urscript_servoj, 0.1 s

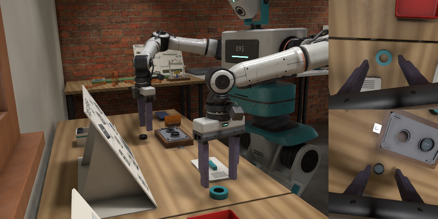R joints 102 28 -112 86 -77 75 -126, 513 -145 58, 0 0 -100, 0 100 0, 64. L joints 99 54 -111 78 -82 78 -67, 526 386 49, 0 0 -100, 100 1 0, 78. Torso joints 316. Base. Camera 964 995 416, -42 -88 -23, -90 44 -4
servoj([1.7833, 0.4854, -1.9616, 1.4965, -1.3501, 1.3021, -2.1995]) # right
rq_move(128) # right
servoj([1.7340, 0.9387, -1.9335, 1.3632, -1.4265, 1.3671, -1.1670]) # left
rq_move(99) # left
set_torso([0.316])
set_base([0.000, 0.000, 0.0000])

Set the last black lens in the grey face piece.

servoj([1.7591, 0.4915, -1.9711, 1.4640, -1.3672, 1.2860, -2.2327]) # right
